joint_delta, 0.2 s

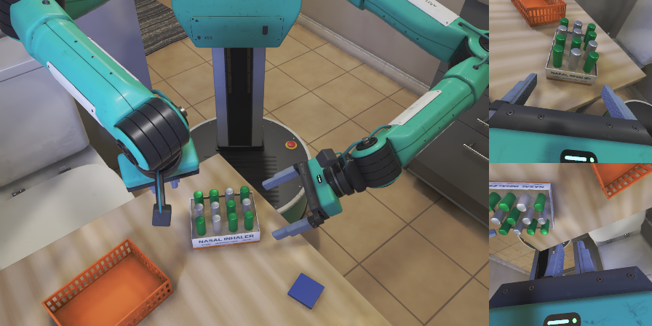R joints 104 15 -107 61 -62 106 25, 660 -119 145, -37 -12 -92, 33 -94 -1, 23. L joints 74 45 -85 95 -54 40 -59, 635 78 42, 11 -86 -51, -99 -12 0, 110. Torso joints 493. Camera 1116 22 696, -68 0 -74, 0 100 0

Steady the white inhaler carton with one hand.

R477477508419569495693500 L500501500503499497500500
